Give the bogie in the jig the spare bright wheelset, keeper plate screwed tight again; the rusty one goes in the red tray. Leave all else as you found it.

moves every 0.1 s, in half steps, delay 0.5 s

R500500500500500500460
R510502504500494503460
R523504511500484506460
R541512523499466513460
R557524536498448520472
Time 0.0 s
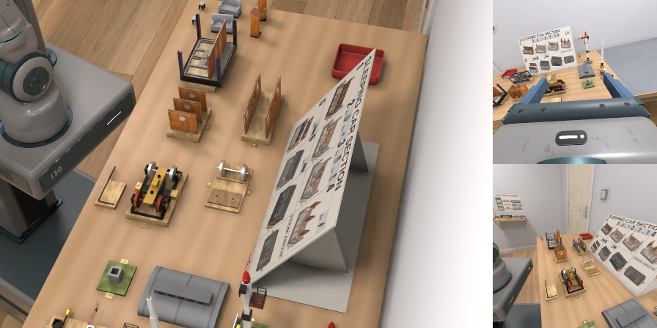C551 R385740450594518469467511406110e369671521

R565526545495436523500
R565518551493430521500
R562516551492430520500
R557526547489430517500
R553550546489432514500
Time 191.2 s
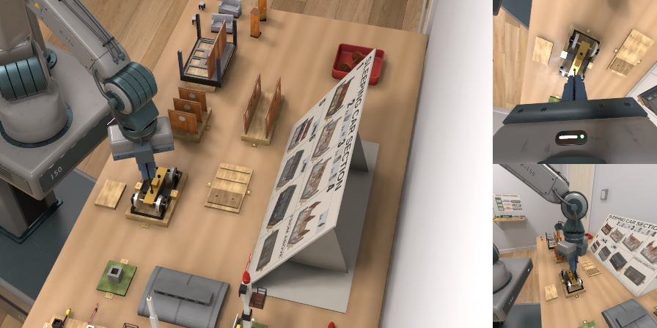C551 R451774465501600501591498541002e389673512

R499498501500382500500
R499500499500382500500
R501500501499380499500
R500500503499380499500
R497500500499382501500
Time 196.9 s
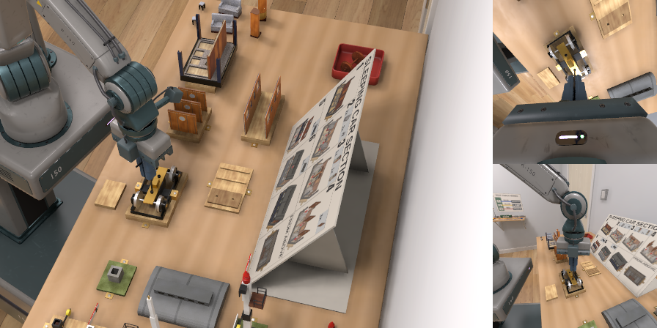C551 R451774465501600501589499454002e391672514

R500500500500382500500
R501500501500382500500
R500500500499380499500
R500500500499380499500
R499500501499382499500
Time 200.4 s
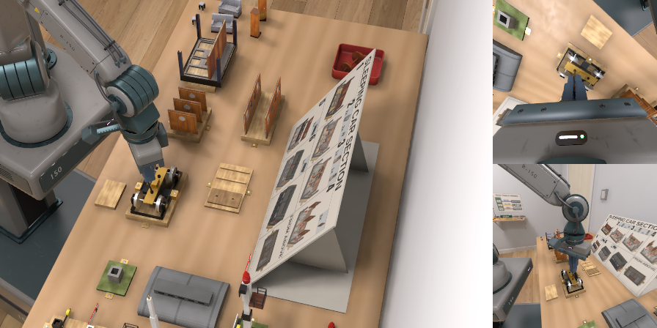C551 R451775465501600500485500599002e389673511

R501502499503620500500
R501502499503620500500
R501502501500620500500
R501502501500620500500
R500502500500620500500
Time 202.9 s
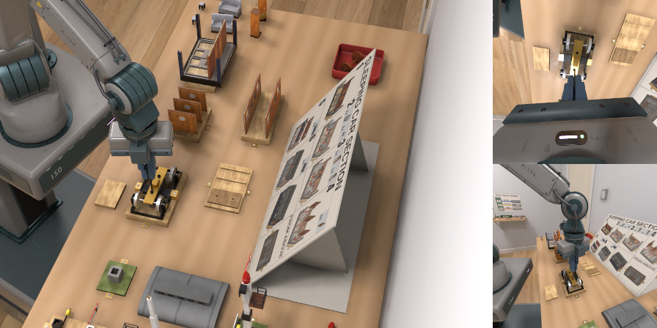C551 R451774465502600501598498519002e390673514

R500500500500380500500
R501500501500382500500
R500500500500382500500
R499500501500380500500
R497500500499380499500
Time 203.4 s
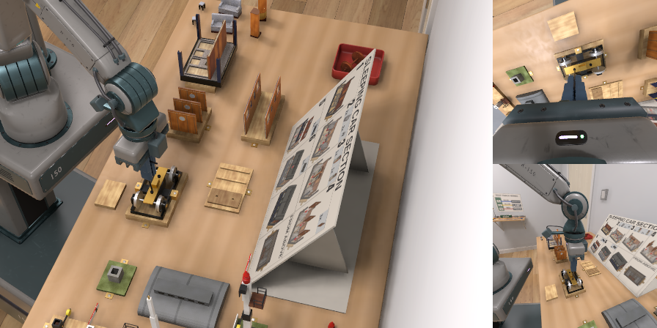C551 R451774465501600501525499597002e389673512

R500500500499382499500
R500500500500382500500
R500500500500382500500
R500500500499380499500e488502489
R500500500499388499500
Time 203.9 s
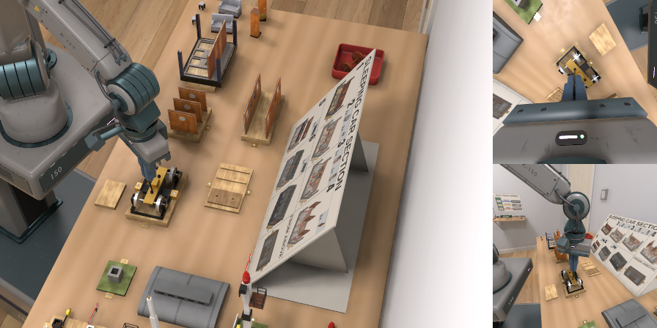C551 R451774465500600501423500564002e388673510

R499502499500432500500
R500504500500476500500
R500508500
R500508500
R500506500500500500500
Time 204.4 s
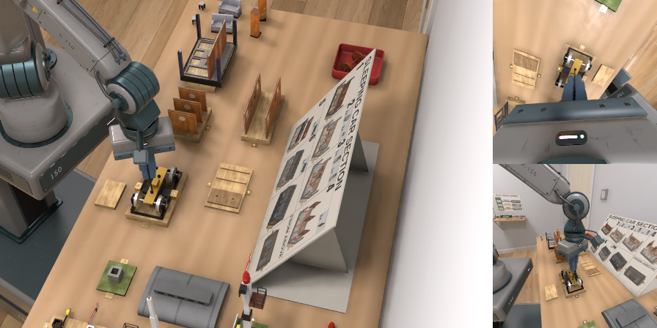C551 R451774465501600500413501451002e386673508

hold
hold
R500502500500550500500
R500502500500600500500
R501502501501618501500
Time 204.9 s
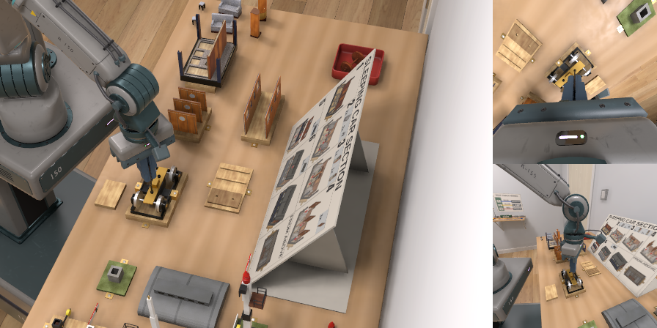C551 R451775465501600500419501441002e386673507

R501502501503620500500
R501502501501620499500
R501502501500620500500
R501502501501620501500
R501502501503620500500
R501502501501620499500
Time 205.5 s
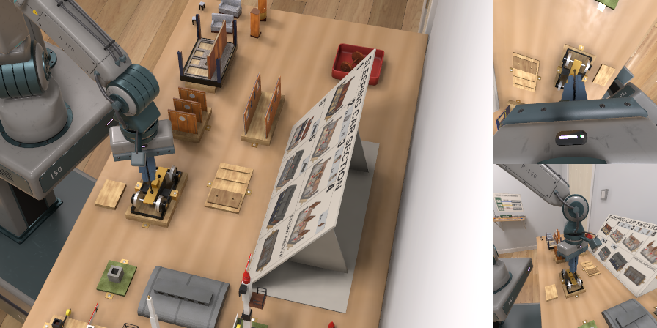C551 R451776465500600501402500518002e388673509

R501502501501620499500
R501502501503620500500
R503502500503620500500
R503502500501620499500
R501502501500620500500
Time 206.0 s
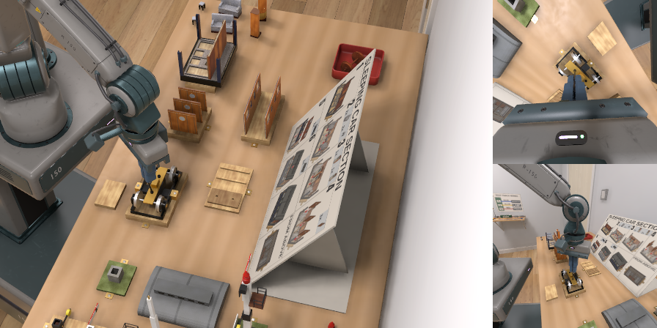C551 R451776465501600501474500597002e389673511

R503502500500620500500
R501502499501620499500
R500502500501620499500
R500502500501620499500
R501502501500620500500
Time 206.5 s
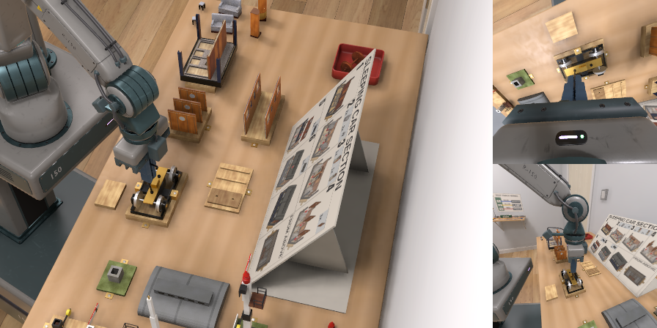C551 R451776465501600501576499565002e391673513

R501502501500620500500
R500502500500620500500
R500502500501620499500
R500502500501618499500
R501500501500610500500
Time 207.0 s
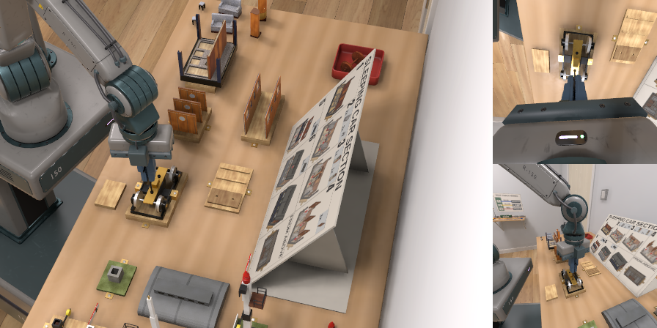C551 R451776465501600501595499470002e392673514

R501496501500570500500
R501490499500516500500
R501490499501454499500
R500494500500406500500
R500500500500386500500e491500492
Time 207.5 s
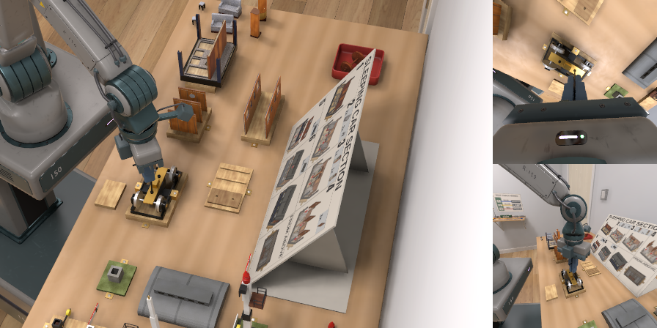C551 R451776465501600500515500401002e393672516

R500500500500382500500
R499500499500382500500
R501500501499380499500
R500500500499380499500
R500500500500382500500
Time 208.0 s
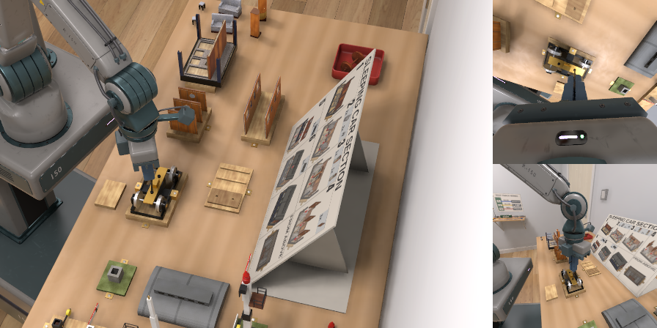C551 R451774465501600500541500409002e392672515

R500500500500382500500
R500500500500380500500
R500500500500380500500
R500500500499382499500
R500500500499382499500
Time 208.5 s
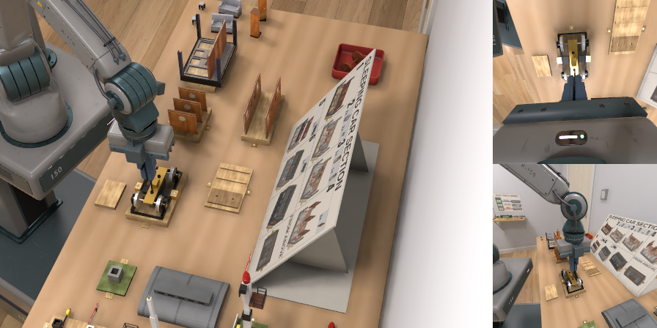C551 R451774465502600500600498498002e391672514

R500500500497380500500
R500500500499380501500
R499500501500382500500e491500489
R500500500500382500500
R499500499499382499500
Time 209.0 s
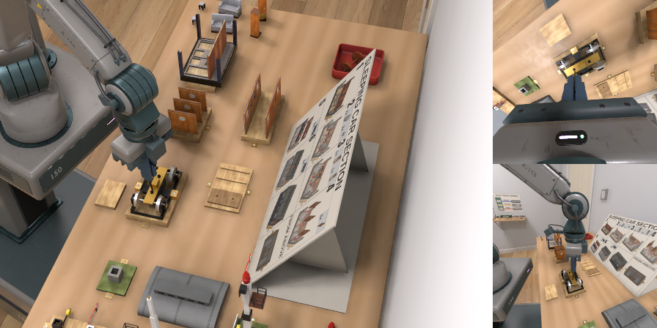C551 R451774465501600501536498593002e390673513

R501500501499380499500
R499500501500380500500
R500500500500382500500
R499500499499382499500
R500500500499380499500
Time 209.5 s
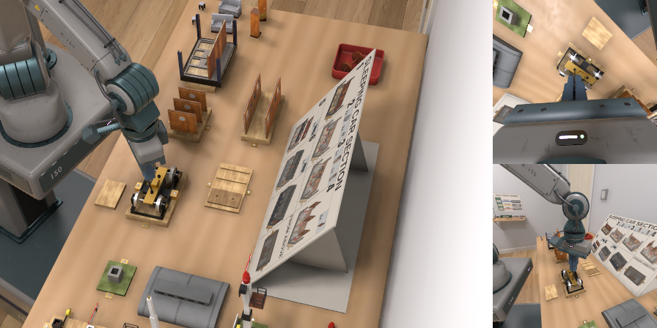C551 R451774465500600501440499580002e389673511

R500500500500388500500
R500502500500432500500
R500504500500476500500
R500506500
R501508499
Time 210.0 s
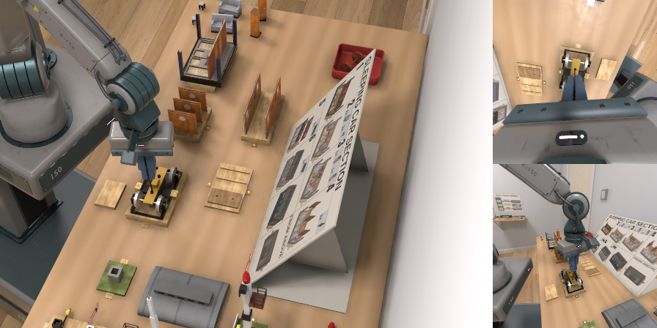C551 R451774465501600500402501480002e387673510

R500506500
hold
hold
R500502500500542500500
R500502500500584500500
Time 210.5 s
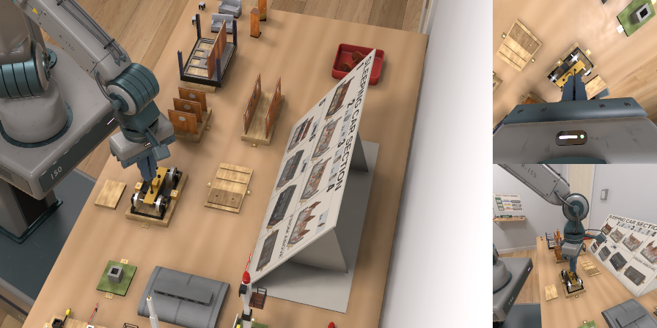C551 R451775465500600500419501441002e387673508

R500502500500598500500
R500502500501600499500
R500502500501602499500
R501502501501602501500
R501502501501600501500
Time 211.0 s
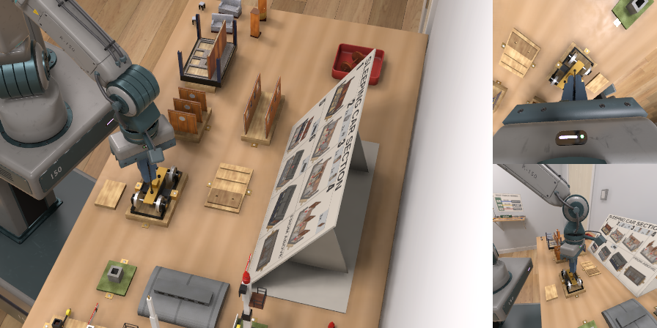C551 R451776465500600500403500477002e388673509

R501502501500600500500
R501502501501600499500
R500502500503600500500
R501502501503600500500
R501500501500594500500
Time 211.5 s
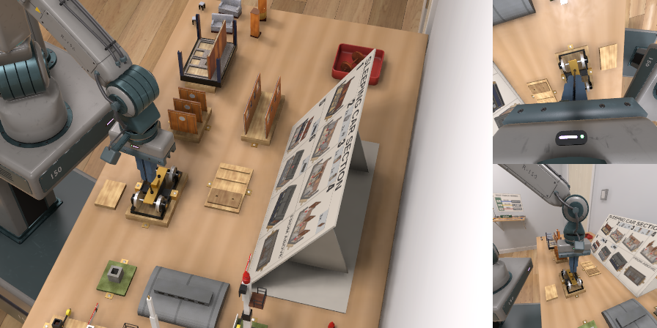C551 R451776465500600501418500558002e389673511

R501496501500558500500
R501490501501514499500
R500490500501462499500
R500496500500422500500
R501500499500404500500e493502490
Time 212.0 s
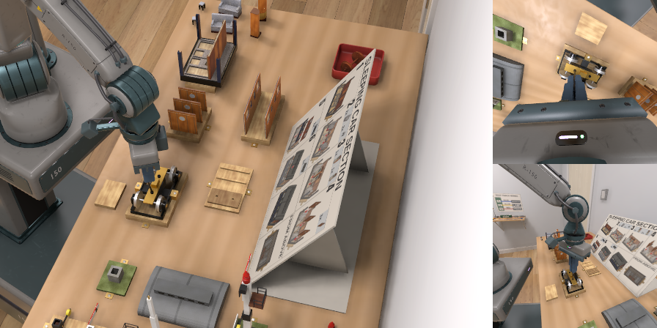C551 R451776465500600501497500600002e391673512

R500500500500400500500
R497500500499400499500
R500500500499402499500
R500500500500402500500
R500500500500400500500
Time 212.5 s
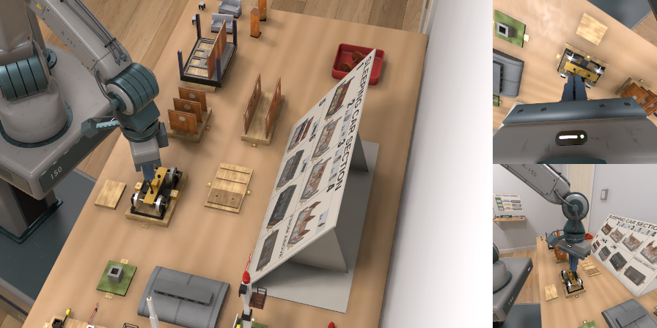C551 R451774465501600501458499591002e390673512

R500500500499400499500
R500500500499402499500
R500500500500402500500
R499500499500408500500
R500502500500442500500
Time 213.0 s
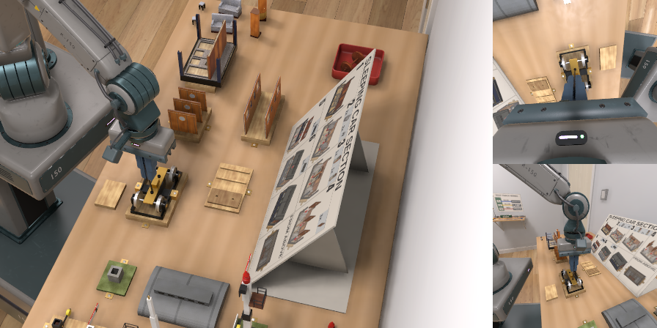C551 R451774465501600501402500519002e388673511

R500504500500480500500e496500490
R500508500
R499508499500500500500
R500506500
hold
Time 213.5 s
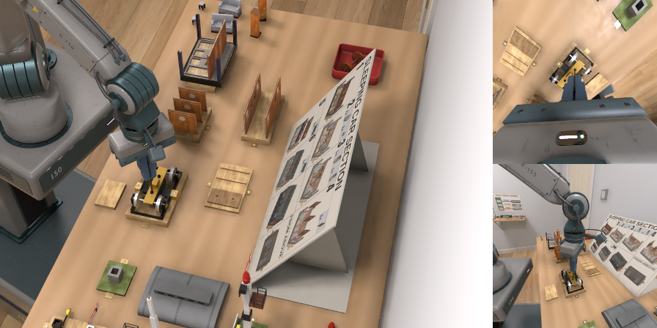C551 R451775465501600501419501442002e387673510

hold
R500502500500542500500
R501502501500584500500
R501502501500598500500
R501502501500600500500
R500502500500600500500
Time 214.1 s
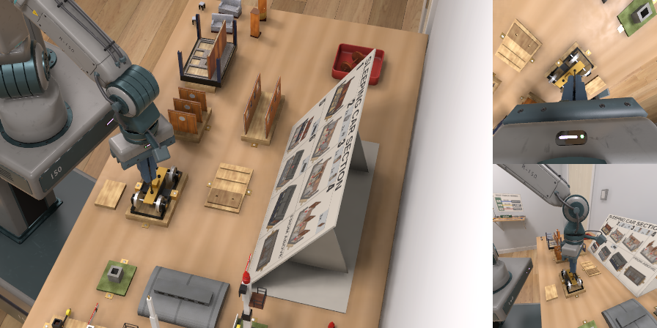C551 R451776465501600501419501441002e387673508

R500502500503600500500
R500502500503602500500
R501502501500602500500
R501502501500600500500
R501502501503600500500
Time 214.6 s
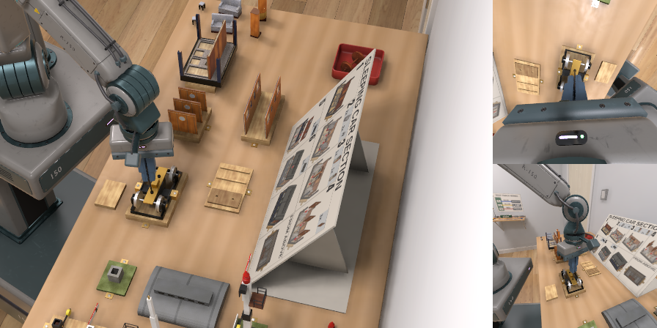C551 R451776465500600500401500514002e389673510

R503502500503600500500
R501502501500598500500
R501502501500582500500
R501502501501566499500
R501502499501558499500
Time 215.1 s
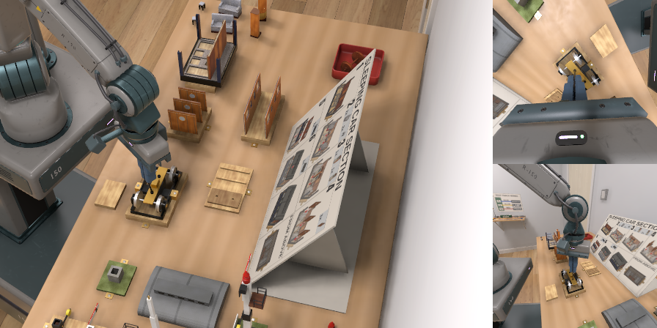C551 R451776465501600501452500588002e390673511

R503502500501556499500
R503502500501556499500
R501502501501556499500
R501502501500556497500
R501502501500556500500
